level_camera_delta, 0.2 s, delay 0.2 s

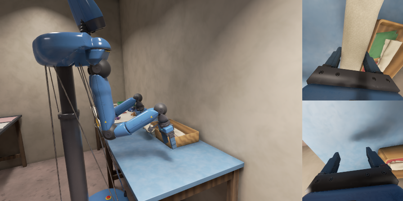R 94 429 947, 23 97 9, -42 1 91, 80. L -77 427 1357, 17 98 7, 89 -19 41, 65. Base. Camera 541, -1 17 99, 100 4 0

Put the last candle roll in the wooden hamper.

R500500500 L520500460500500500497
